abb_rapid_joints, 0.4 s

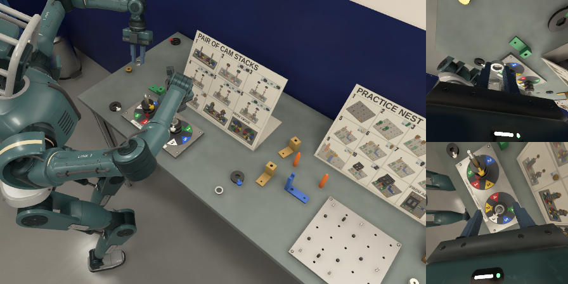R joints 110 28 -107 89 -51 66 -53, 471 -29 160, -11 42 -90, 97 25 0, 67. L joints 116 65 -115 97 126 -89 85, 407 296 138, -24 -37 -90, 84 -55 0, 27. Torso joints 328. Base. Camera 356 -829 1038, 19 56 -81, 95 -32 0
T_ROB_R: MoveAbsJ [110.4,28.2,-107.3,89.3,-51.4,66.3,-52.5], vmax, fine, tool0;
T_ROB_R: g_MoveTo 66.8;
T_ROB_L: MoveAbsJ [115.5,65.1,-115.5,97.2,126.0,-88.6,85.0], vmax, fine, tool0;
T_ROB_L: g_MoveTo 26.8;
Set_torso [328.2];
Set_base [0.0,0.0,0.0];

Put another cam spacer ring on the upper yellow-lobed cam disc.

T_ROB_R: MoveAbsJ [110.4,28.1,-107.2,89.2,-51.3,66.4,-52.5], vmax, fine, tool0;
T_ROB_L: MoveAbsJ [115.4,49.7,-111.8,98.2,131.4,-88.9,83.3], vmax, fine, tool0;
T_ROB_L: g_MoveTo 17.9;
Set_base [0.2,-0.2,0.0];
